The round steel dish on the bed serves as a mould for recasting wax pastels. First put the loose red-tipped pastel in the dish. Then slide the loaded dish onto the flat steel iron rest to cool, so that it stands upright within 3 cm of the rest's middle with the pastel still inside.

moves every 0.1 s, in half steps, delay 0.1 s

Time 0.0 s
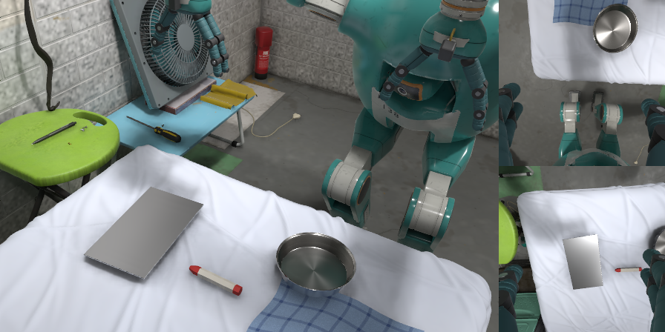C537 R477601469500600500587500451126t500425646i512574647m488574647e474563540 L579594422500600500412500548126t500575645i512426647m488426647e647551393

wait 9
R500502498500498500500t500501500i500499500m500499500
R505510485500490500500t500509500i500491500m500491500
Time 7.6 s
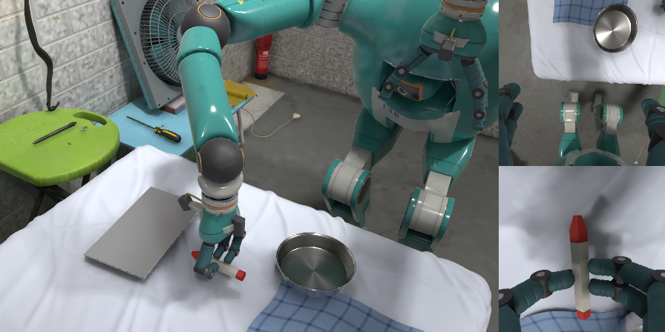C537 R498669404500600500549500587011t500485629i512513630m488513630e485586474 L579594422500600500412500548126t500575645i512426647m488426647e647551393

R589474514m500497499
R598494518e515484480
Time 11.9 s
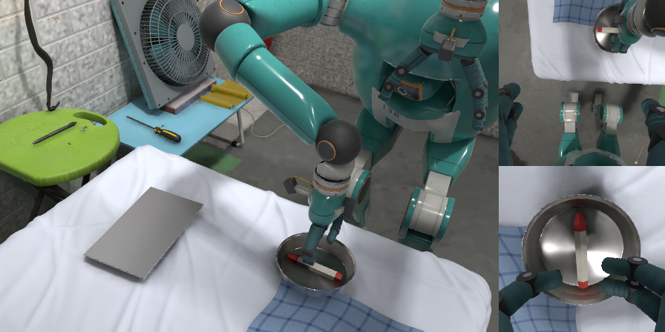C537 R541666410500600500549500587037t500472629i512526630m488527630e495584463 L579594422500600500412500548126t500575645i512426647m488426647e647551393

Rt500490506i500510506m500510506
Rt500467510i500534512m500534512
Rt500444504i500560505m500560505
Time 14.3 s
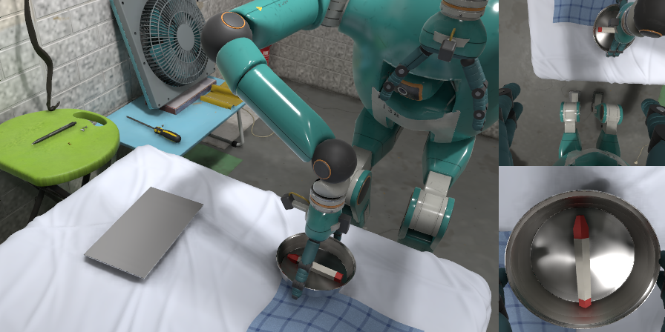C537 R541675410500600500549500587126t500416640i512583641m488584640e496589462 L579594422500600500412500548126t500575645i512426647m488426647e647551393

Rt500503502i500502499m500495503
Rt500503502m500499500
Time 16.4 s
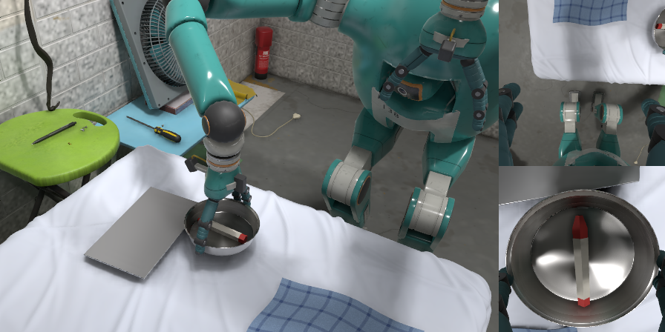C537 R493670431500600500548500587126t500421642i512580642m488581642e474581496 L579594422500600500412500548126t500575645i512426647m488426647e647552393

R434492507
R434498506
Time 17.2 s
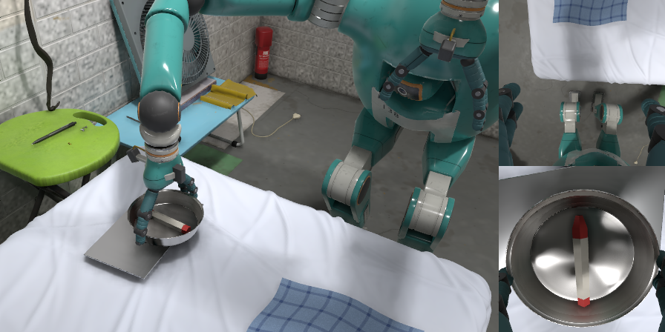C537 R466670434500600500549500587126t500421642i512580642m488581642e472582502 L579594422500600500412500548126t500575645i512426647m488426647e647551393

R460502499
R469504501
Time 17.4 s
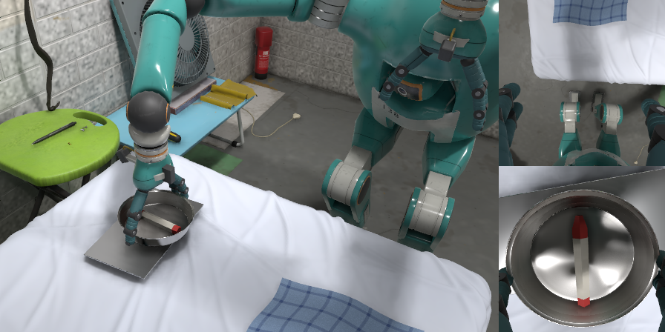C537 R461670434500600500549500587126t500421642i512580642m488581642e472583501 L579594422500600500412500548126t500575645i512426647m488426647e647551393

R478506500e501502492
R488504500e501498494
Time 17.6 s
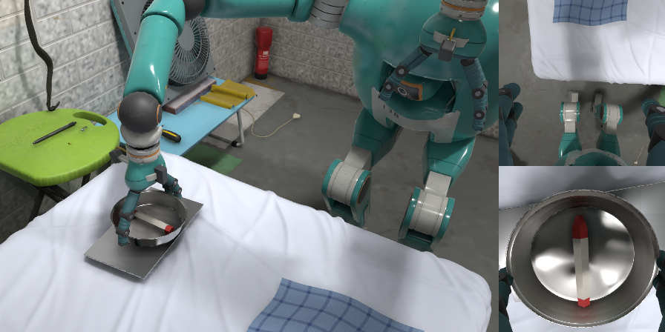C537 R459670434500600501548499587126t500421642i512581642m488581642e472583501 L580594422500600500412500548126t500575645i512426647m488426647e647551393

Re500498498
R498504502
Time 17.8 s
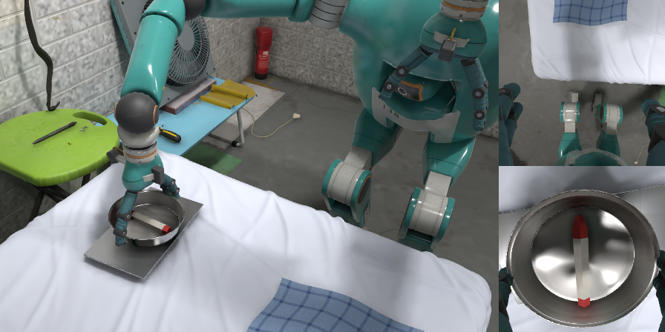C537 R459670434500600501549499587126t500421642i512581642m488581642e472583500 L580594422500600500412500548126t500575645i512426647m488426647e647552393

hold
R498506502t500523507i500481507m500476508
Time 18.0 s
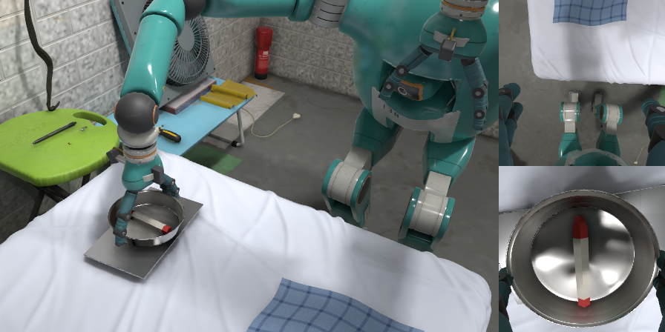C537 R459671434500600501549499587126t500421642i512581642m488581642e472583500 L580594422500600500412500548126t500575645i512426647m488426647e647551393

Rt500508503i500494503m500492504
Rt500499500i500501500m500501500
Rt500498500i500502499m500502499
Rt500497499i500502498m500502498
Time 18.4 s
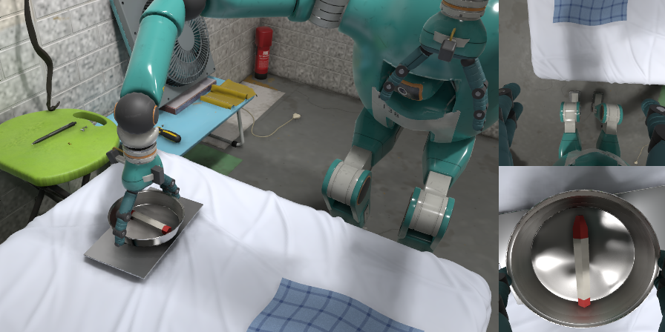C537 R459671434500600501549499587126t500419642i512583641m488583641e472583500 L580594422500600500412500548126t500575645i512426647m488426647e647551393

Rt500497498i500503497m500503497
Rt500488490i500512492m500511492
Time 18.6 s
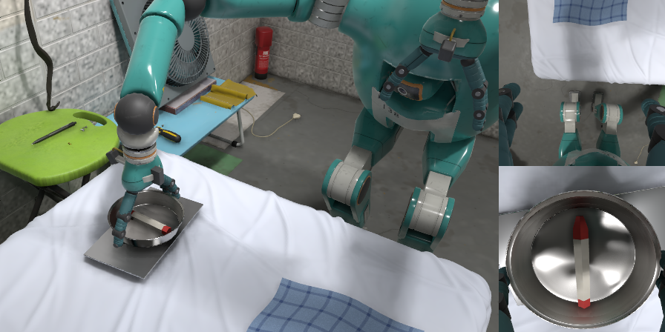C537 R458671434500600501549500587126t500417641i512584640m488585640e472583500 L579594422500600500412500548126t500575645i512426647m488426647e647551393

Rt500489491i500510493
Rt500494496i500505497m500505497
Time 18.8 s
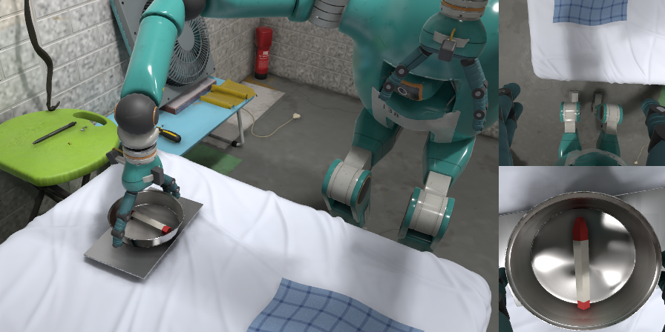C537 R458671434500600500549500587126t500411636i512590636m488590636e472583500 L579594422500600500412500548126t500575645i512426647m488426647e647551393

Rt500500501i500498501m500498501
hold
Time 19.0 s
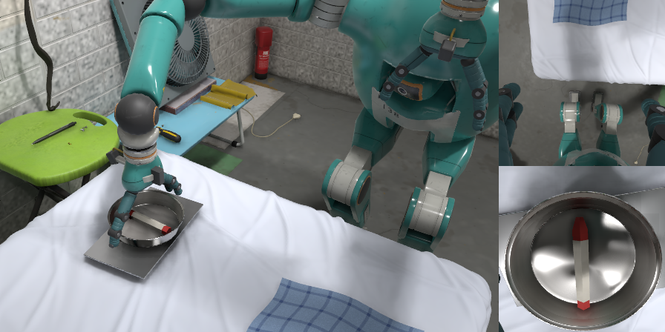C537 R458671434500600500549500587126t500407633i512593634m488593634e472583500 L579594422500600500412500548126t500575645i512426647m488426647e647551393

Ri500497502m500497502
R500498500
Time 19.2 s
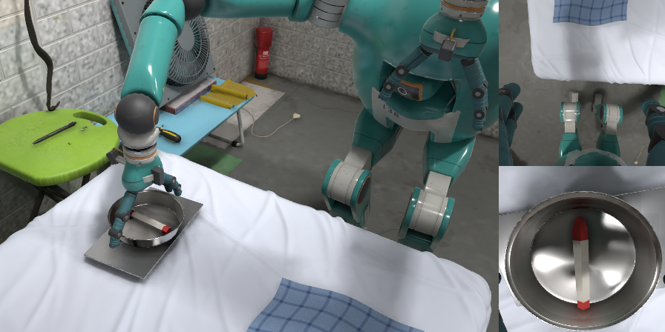C537 R458671434500600500548500587126t500408635i512591635m488591635e472583500 L579594422500600500412500548126t500575645i512426647m488426647e647551393

R500486500
R500468500
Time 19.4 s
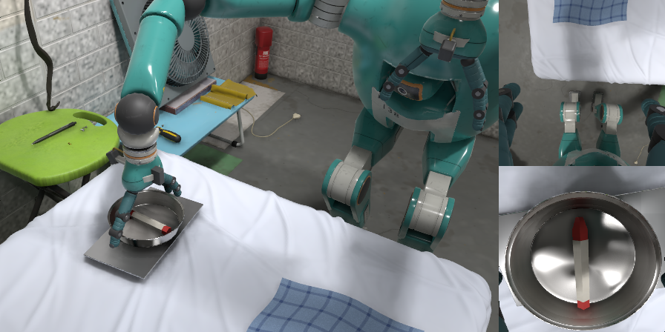C537 R458670434500600500548500587126t500409635i512590636m488590636e472583501 L579594422500600500412500548126t500575645i512426647m488426647e647551393

R500444500
R500426500
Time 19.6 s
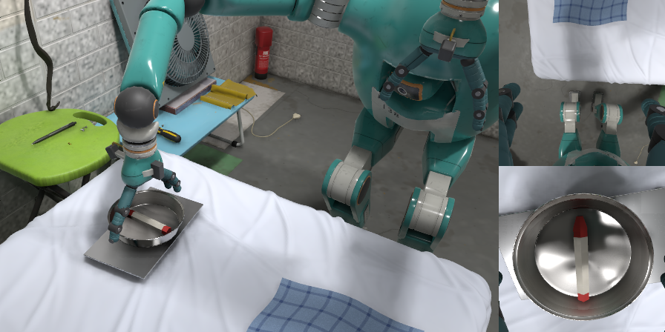C537 R458665434500600500549500587126t500409635i512590636m488590636e472581502 L579594422500600500412500548126t500575645i512426647m488426647e647551393

R500412498
R498410498
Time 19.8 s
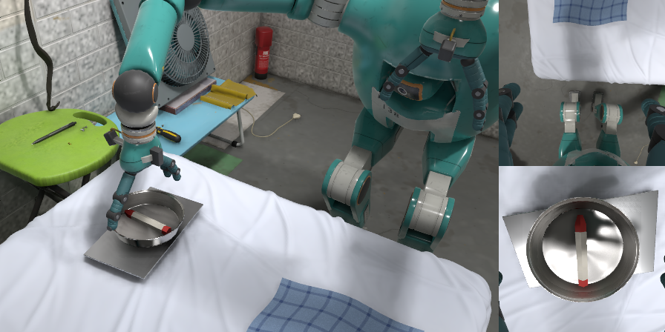C537 R459658434500600500549500587126t500409635i512589636m488590636e472579503 L579594422500600500412500548126t500575645i512426647m488426647e647551393

R498426500
R500448500
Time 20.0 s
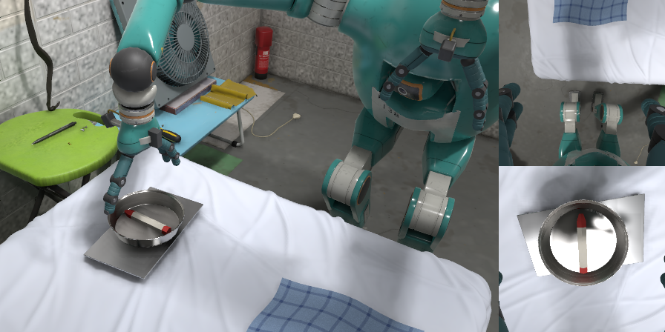C537 R458649434500600500549500587126t500409635i512589636m488590636e472575505 L579594422500600500412500548126t500575645i512426647m488426647e647551393

R500474500
R500492500
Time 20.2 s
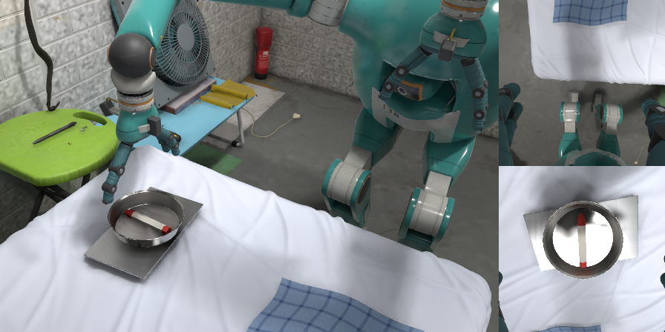C537 R459644434500600500549500587126t500409635i512589636m488590636e472573506 L579594422500600500412500548126t500575645i512426647m488426647e647551393

hold
hold
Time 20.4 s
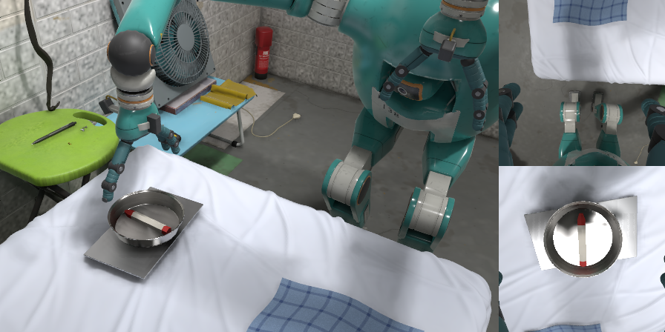C537 R459644434500600500549500587126t500409635i512589636m488590636e472573506 L579594422500600500412500548126t500575645i512426647m488426647e647551393

hold
hold
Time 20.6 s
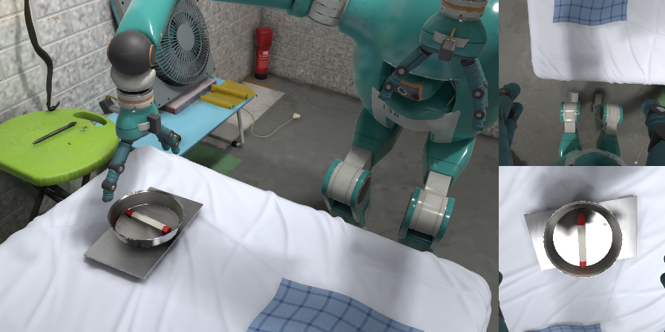C537 R459644434500600500549500587126t500409635i512589636m488590636e472573506 L579594422500600500412500548126t500575645i512426647m488426647e647551393

hold
hold
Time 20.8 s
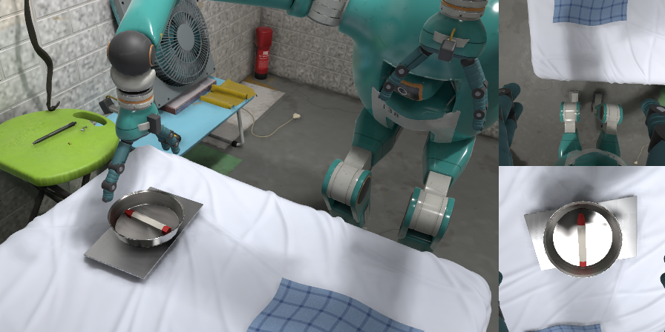C537 R459644434500600500549500587126t500409635i512589636m488590636e472573506 L579594422500600500412500548126t500575645i512426647m488426647e647551393

hold
hold
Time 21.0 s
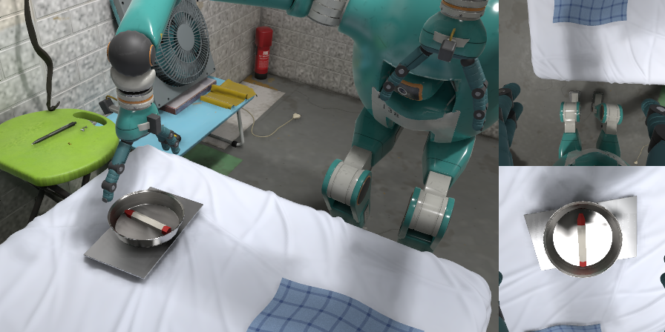C537 R459644434500600500549500587126t500409635i512589636m488590636e472573506 L579594422500600500412500548126t500575645i512426647m488426647e647551393

done
